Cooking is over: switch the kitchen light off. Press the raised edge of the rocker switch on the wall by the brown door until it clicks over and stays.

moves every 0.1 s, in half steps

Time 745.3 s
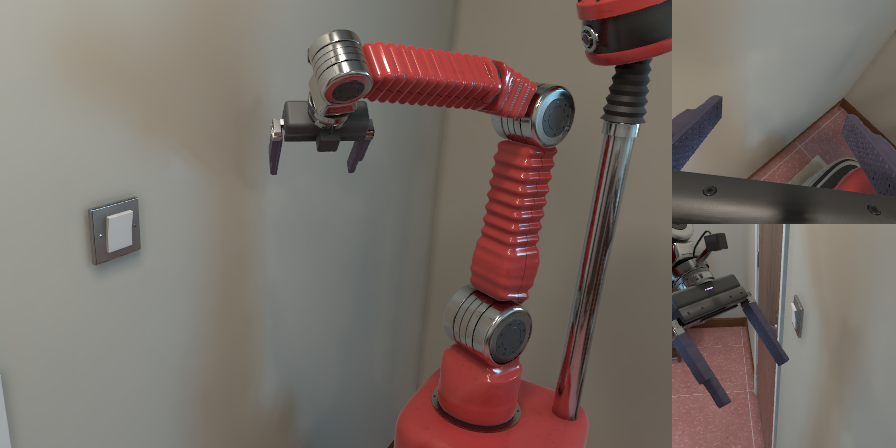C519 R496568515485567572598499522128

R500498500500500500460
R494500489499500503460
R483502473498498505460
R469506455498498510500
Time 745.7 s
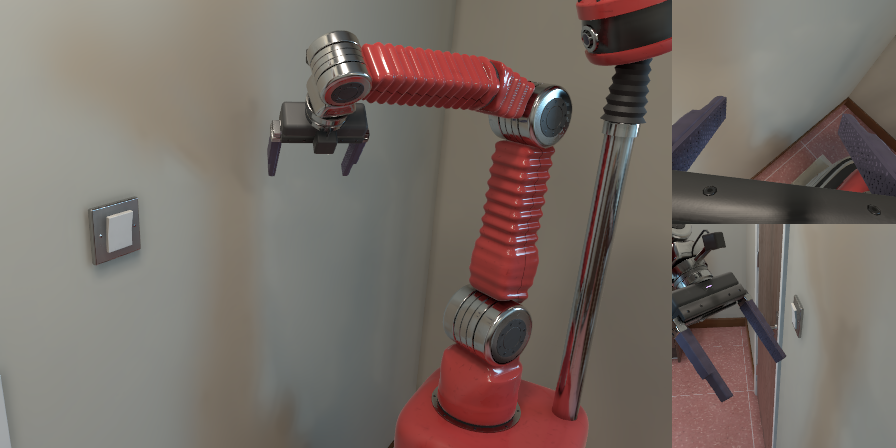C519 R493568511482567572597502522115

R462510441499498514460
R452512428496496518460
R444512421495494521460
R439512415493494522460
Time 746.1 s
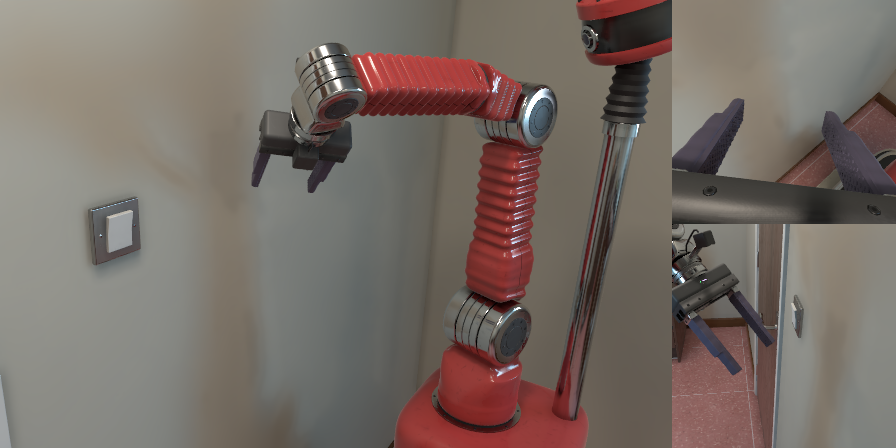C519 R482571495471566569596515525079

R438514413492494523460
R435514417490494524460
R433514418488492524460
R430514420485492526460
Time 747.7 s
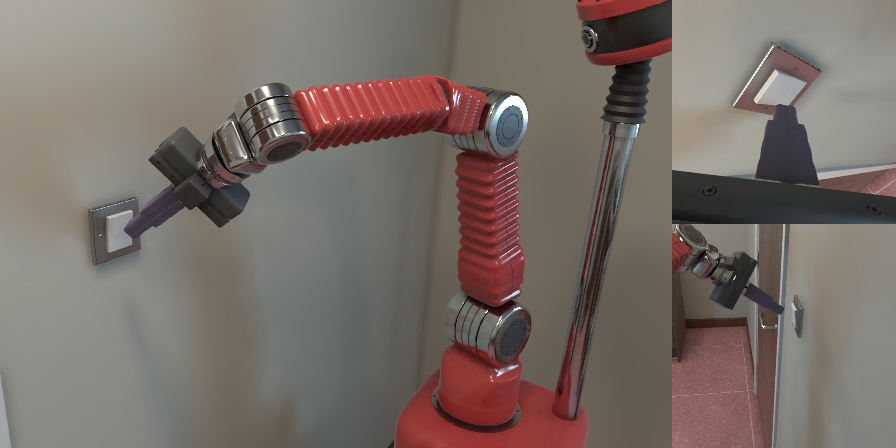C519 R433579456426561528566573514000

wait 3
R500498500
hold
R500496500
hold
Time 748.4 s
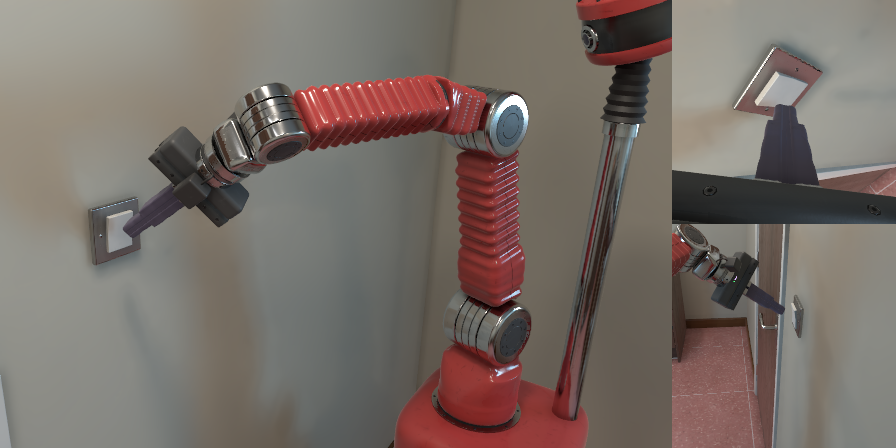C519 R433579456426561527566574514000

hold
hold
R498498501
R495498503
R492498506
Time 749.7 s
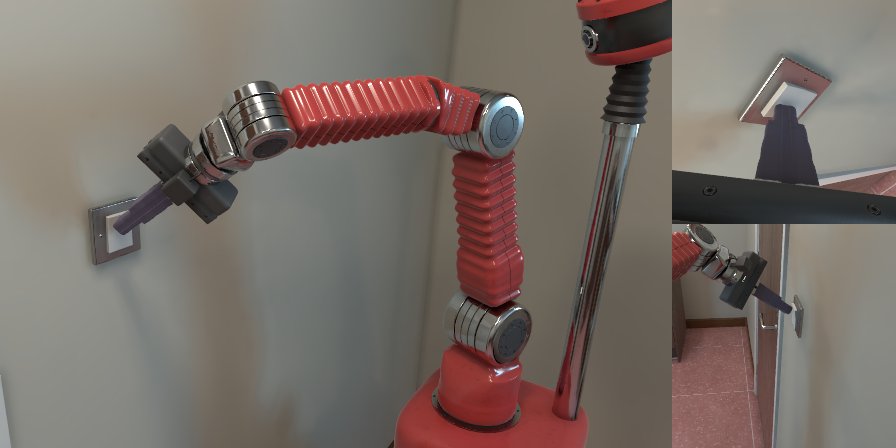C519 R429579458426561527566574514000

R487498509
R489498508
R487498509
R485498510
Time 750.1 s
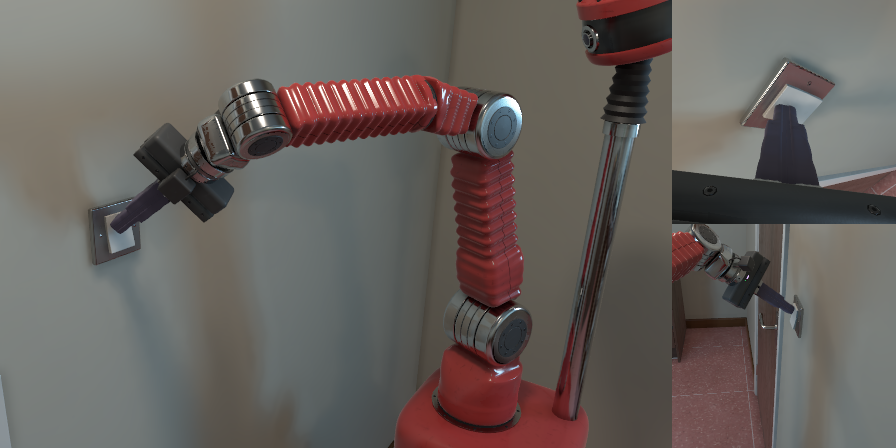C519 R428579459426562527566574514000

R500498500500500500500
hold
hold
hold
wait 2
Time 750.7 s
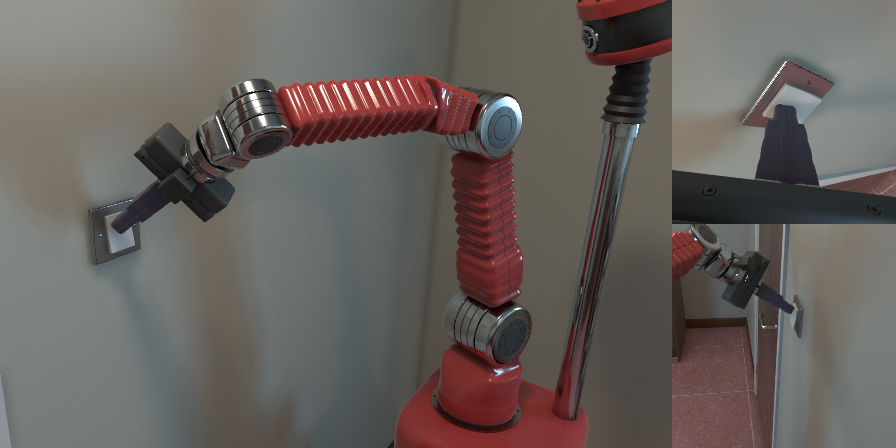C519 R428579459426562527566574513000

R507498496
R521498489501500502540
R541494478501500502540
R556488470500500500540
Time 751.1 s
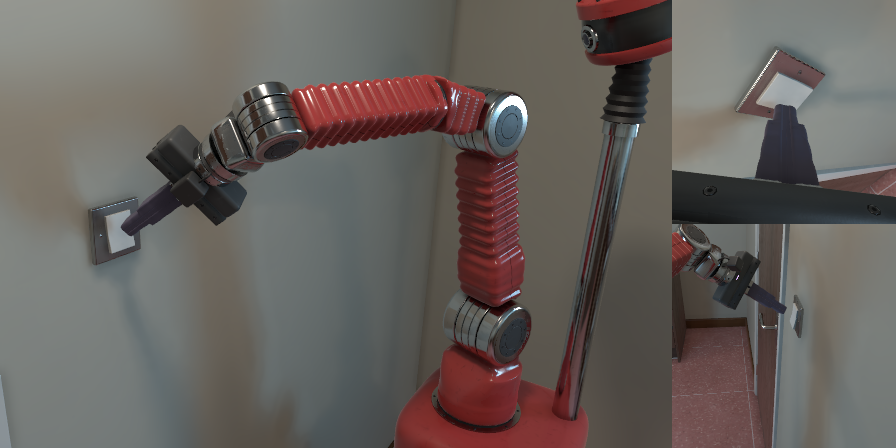C519 R434578455426561528566574514000

R570480465500500500540
R575474462500500500540
R575472462500500500540
R570474465499500498540
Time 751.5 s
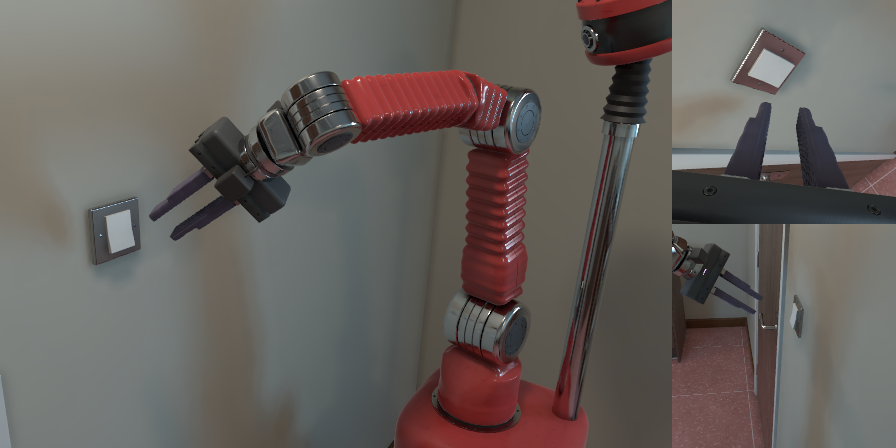C519 R450573447425561527565574514032

R559478471499500498540
R547482477500500500540
R531488486502500499540
R520492491501500497540
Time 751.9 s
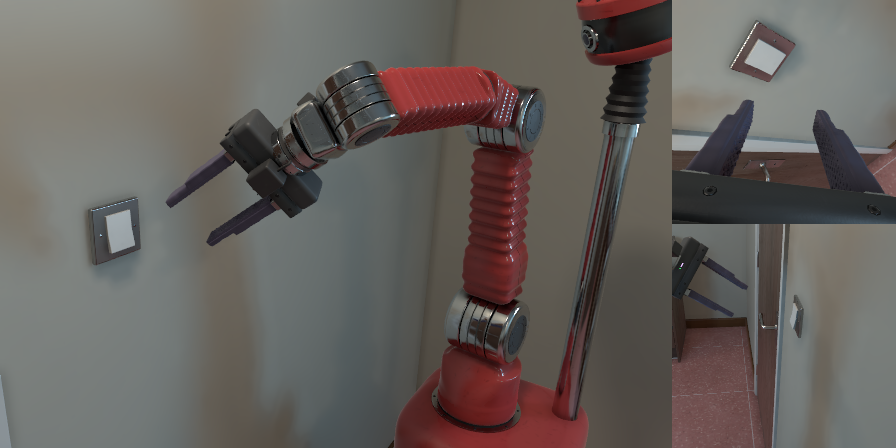C519 R459570443426561527566574514068

R509496495499500498540
R502498499500500500540
R500498500500500500540
R500498500500500500537
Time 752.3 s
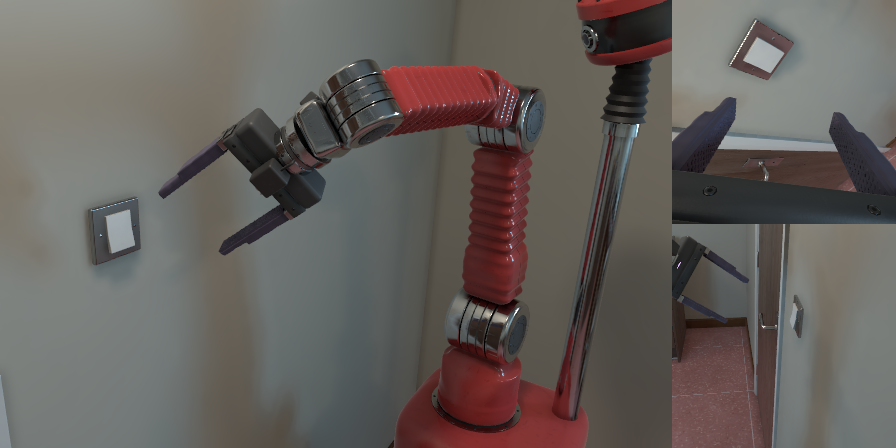C519 R459570443426561527566574514104

hold
hold
hold
hold
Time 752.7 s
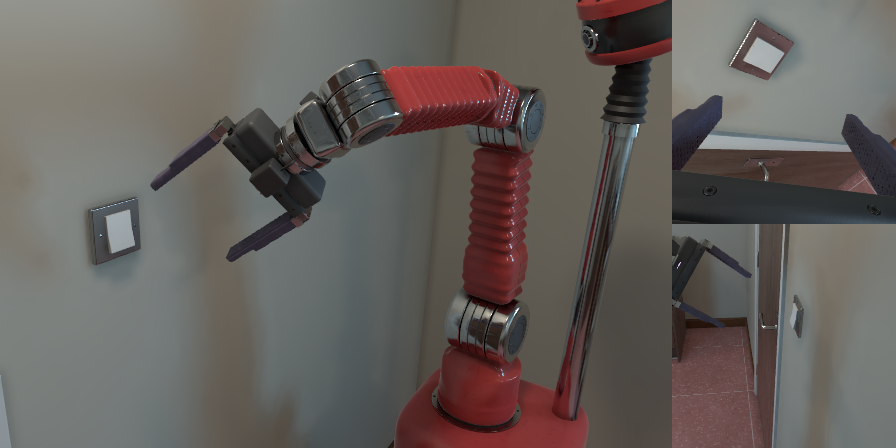C519 R459570443426561527566574514128

hold
hold
hold
hold
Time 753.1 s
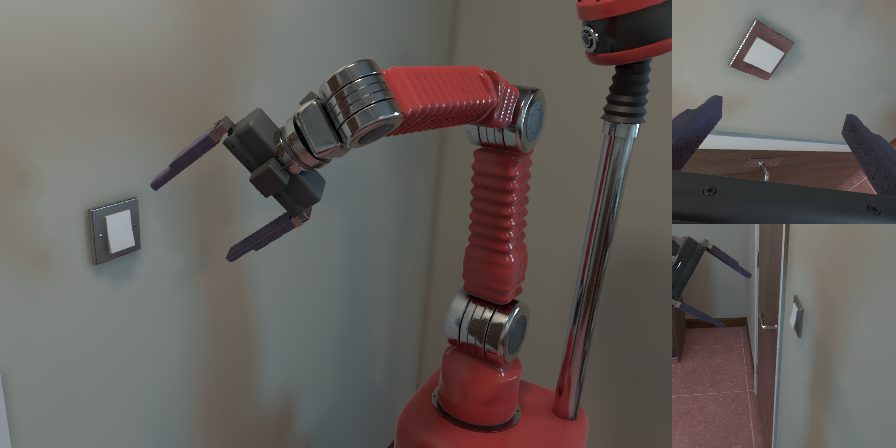C519 R459570443426561527566574514128

hold
hold
hold
hold
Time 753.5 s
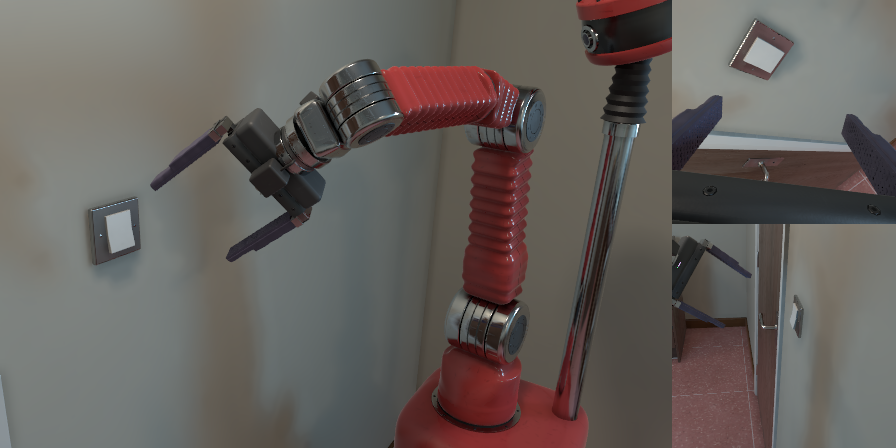C519 R459570443426561527566574514128

done
